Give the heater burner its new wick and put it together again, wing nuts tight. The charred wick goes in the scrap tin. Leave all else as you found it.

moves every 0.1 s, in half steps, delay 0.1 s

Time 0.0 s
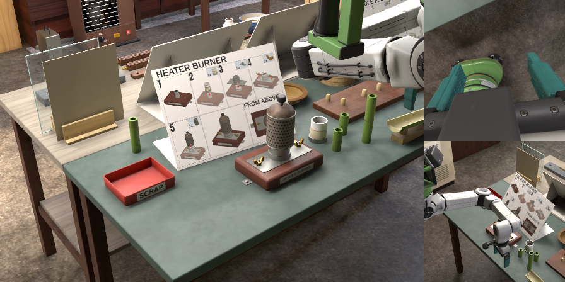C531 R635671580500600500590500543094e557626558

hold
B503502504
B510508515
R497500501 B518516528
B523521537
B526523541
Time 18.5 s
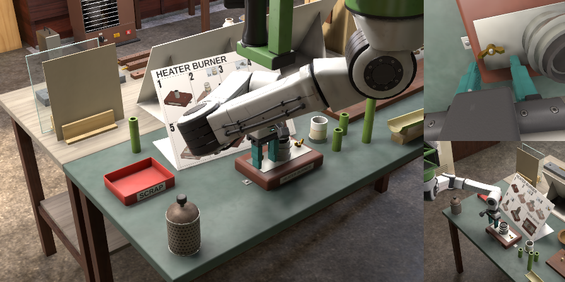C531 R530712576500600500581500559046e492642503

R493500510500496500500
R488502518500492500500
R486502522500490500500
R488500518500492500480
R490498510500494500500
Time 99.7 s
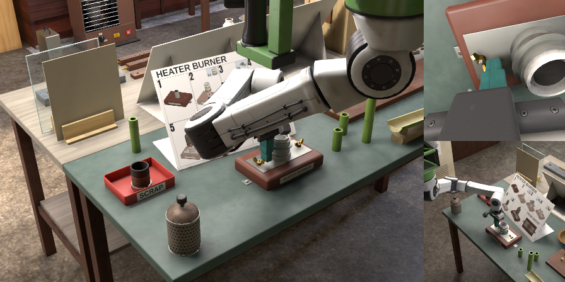C531 R532712580500600500581500559000e495646507

R493472492498500499526
R477480505
R469494511
R480500507
hold
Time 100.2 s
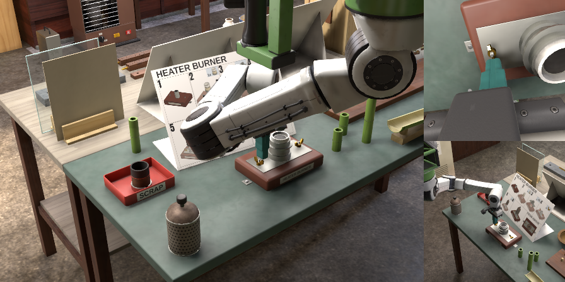C531 R528708579500600500581500559000e493644504

hold
hold
hold
hold
R495504504502490501500
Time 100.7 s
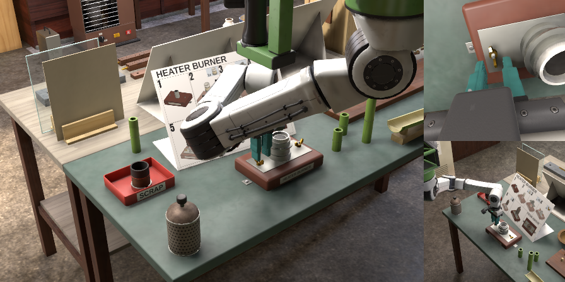C531 R528708579500600500581500559026e493644504

R492510511502484501500
R493518510500488500500
R498522504500496500474e504504505
R501518498
R500508500500500500500
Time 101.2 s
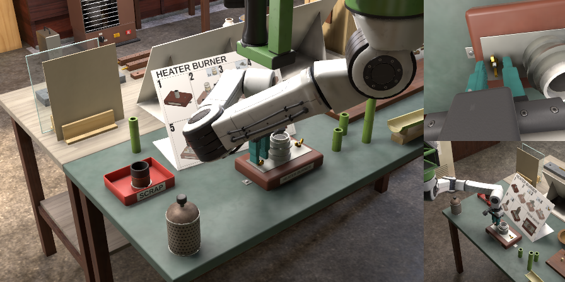C531 R527712580500600500576500565026e494646504

R500504500
R500500500500504500500
R501500498500530500500
R501500498500560500500
R500500500500574500500
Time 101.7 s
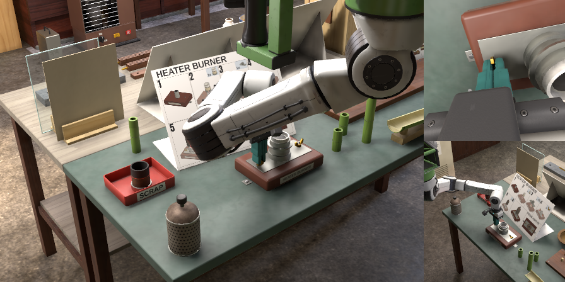C531 R527713580500600500584500553005e494645505

R500500500500578500500e484470512
R500500500500576500500
R501500498500576500500
R501500498500576500500
R500500500500578500500e491470513
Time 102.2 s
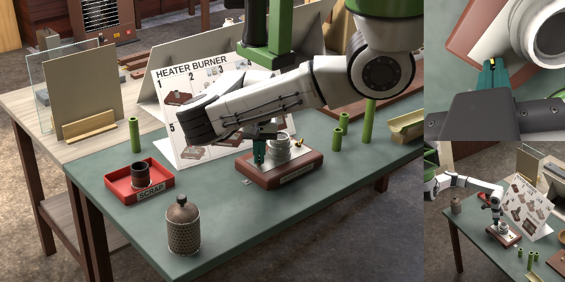C531 R527713580500600500599500486005e491638507

R500500500500578500500
R500500500500576500500
R500498500500576500500
R500498500500572500500e493476512
R500498500500548500500
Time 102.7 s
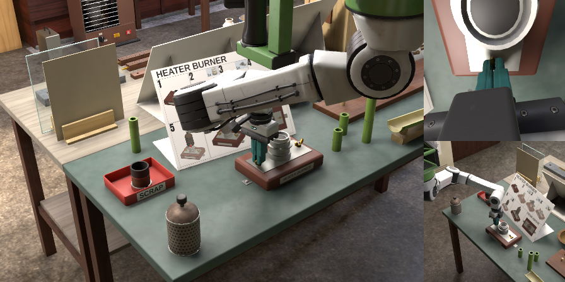C531 R527713580500600500568500427005e489632510

hold
hold
hold
R500498500500504500517
hold
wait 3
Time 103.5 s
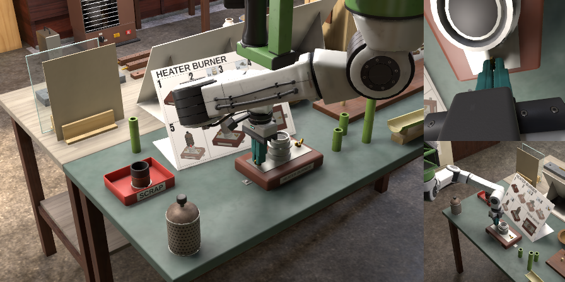C531 R527713580500600500558500419005e488630511

hold
R501500498
hold
R499488497500500500519
R497468496500498500500
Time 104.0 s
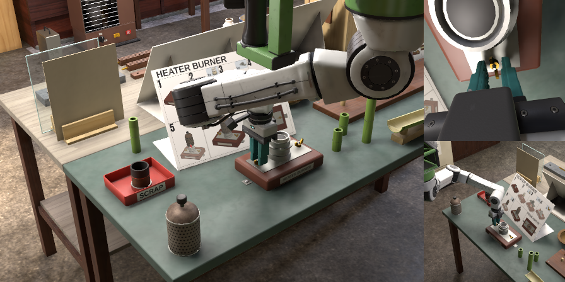C531 R527713580500600500557500418022e488630511

R490448485500490500500
R481438467500480500500
R468436451500470500500e473464440
R458442434500460500500e474466422
R451450423500454500500e478474406
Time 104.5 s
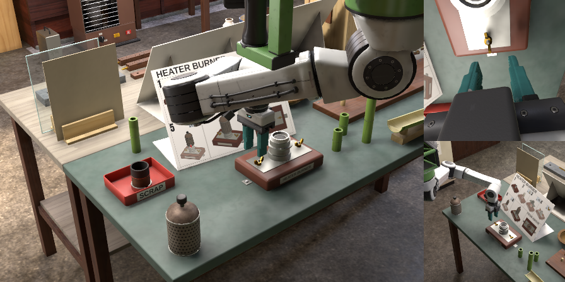C531 R522700574500600500568500426041e484623503

R447460417498450499500e484480396
R446466416498446499500e491480395
R445472413500446500500
R443474412500446500500
R442476409498444499500
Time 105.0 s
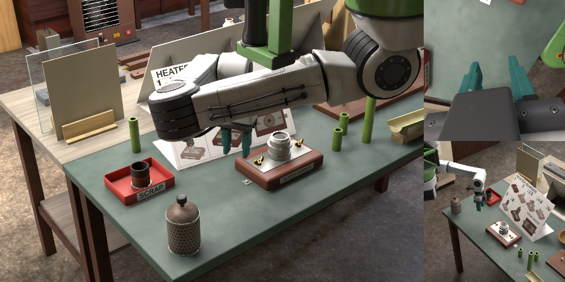C531 R508689552500600501594500465041e480617475

R442480409498444499500
R444482410500444500500e530486395
R443484412500444500500e534484405
R441486411497446501500
R441486411498446499500
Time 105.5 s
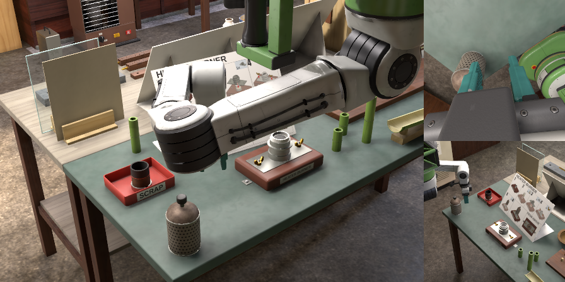C531 R493684528500600501599500517041e487614446

R445488413500448500500
R453490427500456500500
R467492448500466500500e526488460
R481496469499480502500e514490478
R492498486499492502500
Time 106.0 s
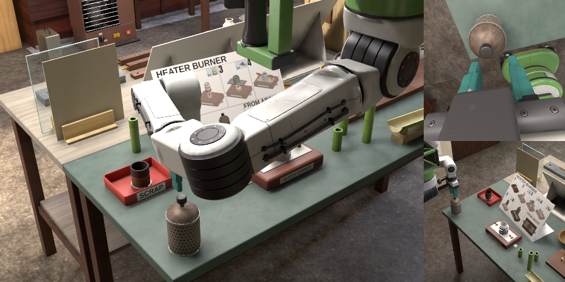C531 R480681509500600500584499554041e497612427

hold
hold
hold
R498514504
R496530507
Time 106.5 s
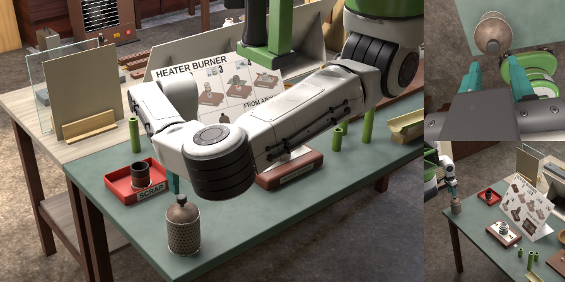C531 R478681506500600500580500560041e498612426

R494544511
R492548511
R494540511
R496528507500500500473
R498514504
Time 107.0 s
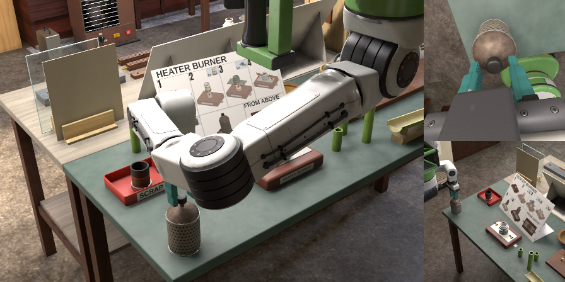C531 R477692509500600500580500559041e497618430

R499506502
R499502502
hold
hold
hold
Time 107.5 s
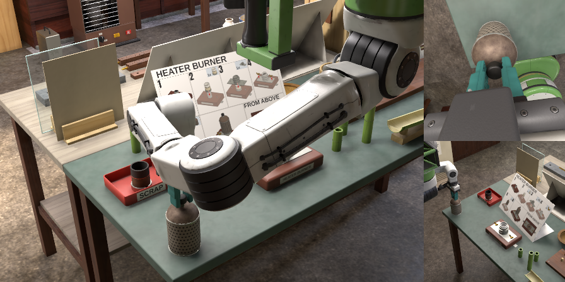C531 R476693509500600500580500559023e497620430

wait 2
R502480501
R504458505e493474501
R515442518e484466512
R528436536e479472523
R543438555e469474540
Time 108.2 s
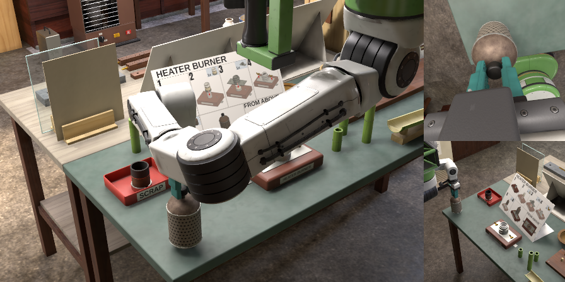C531 R478686511500600500580500560023e496615431

R556442569
R563448577
R563454580
R563458580
R565462581
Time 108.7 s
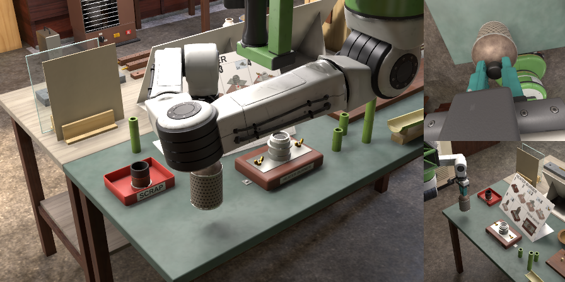C531 R492672529500600500580500559023e486611447

R566464584
R568468585
R566470584
R566472584
R568472585
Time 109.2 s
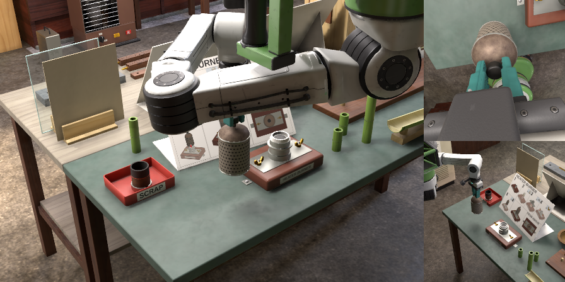C531 R508663549500600500580500559023e479609475

R568476585
R568480585e513486614
R569484586e523484617
R569488586e530492612
R566496584e535494603
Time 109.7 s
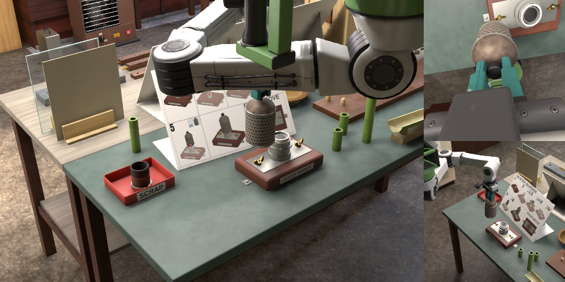C531 R528657574500600500580500560023e481606507

R558508573e534498584
R548522558
R528530536
R513532518
R504520505
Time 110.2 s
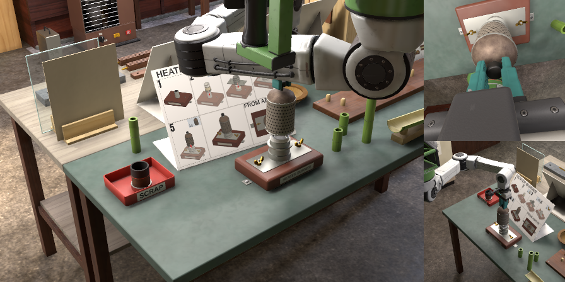C531 R542661591500600500580500559023e490608528

hold
hold
R498498499
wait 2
R500500500
R500506500
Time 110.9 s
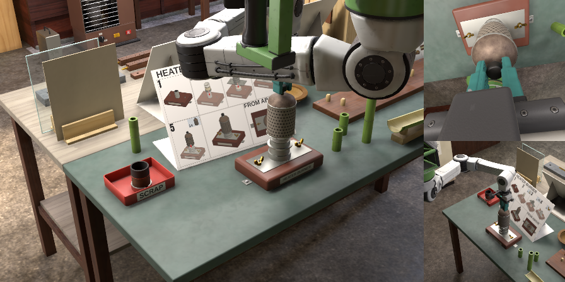C531 R542664592500600500580500559023e490610528

R500510500
R500510500
R501508498
R501508498
R500508500
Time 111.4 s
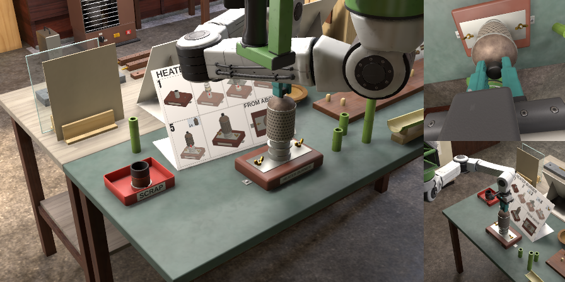C531 R542666592500600500580500559023e490611528

R500510500
R500510500
R500510500
R500508500
R501508498
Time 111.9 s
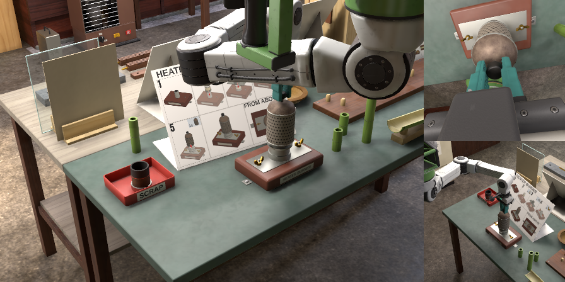C531 R542669592500600500580500559023e491613528

R501510498
R500510500
R500508500
hold
hold
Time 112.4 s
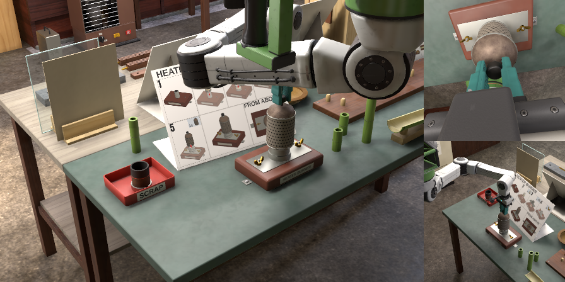C531 R542672592500600500580500559023e491615527

R500498500
hold
hold
hold
R500500500500500500517
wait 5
R501496498500500500540
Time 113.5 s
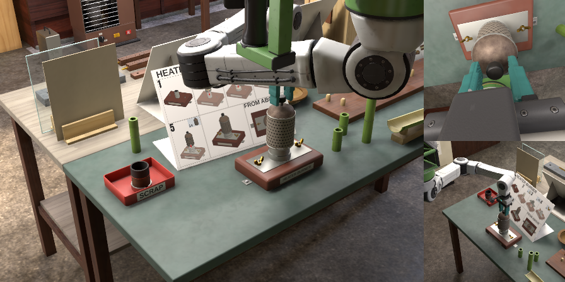C531 R542672592500600500580500559040e491615527

R505480496500500500540
R508460489500500500540
R519442474500500500536
R528432461
R534430455e494462499
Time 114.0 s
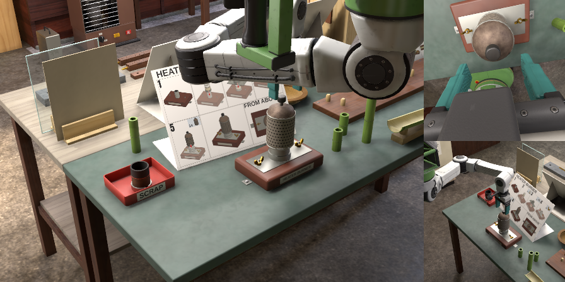C531 R545663588500600500580500560080e490612527

R537436454e494464499
R531448460e496468500
R521464470e499466502
R511482483e496476498
hold
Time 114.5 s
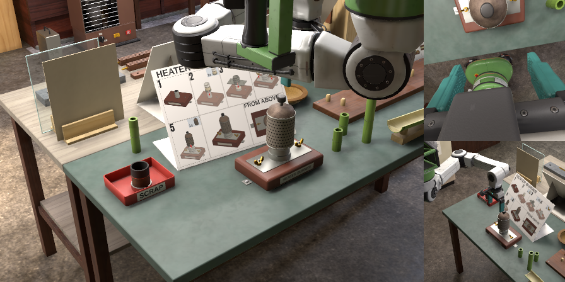C531 R552649578499600500580500560094e489602527

hold
R500500500
hold
hold
hold
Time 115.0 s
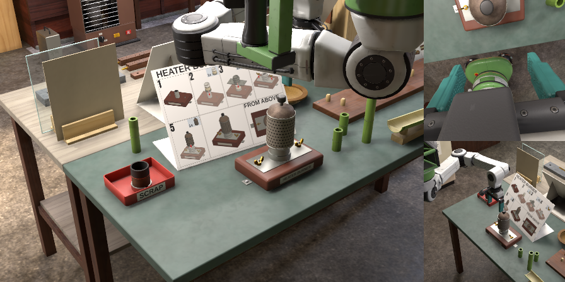C531 R553649578500600500580500560094e489601527

hold
hold
hold
hold
hold
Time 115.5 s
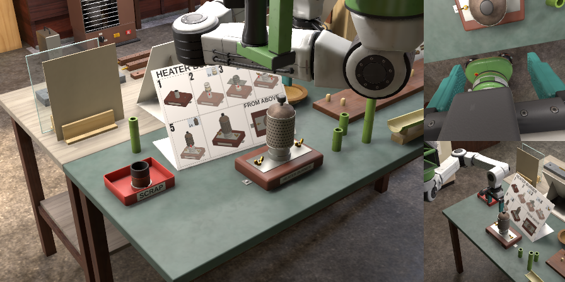C531 R553649578500600500580500560094e489601527

done
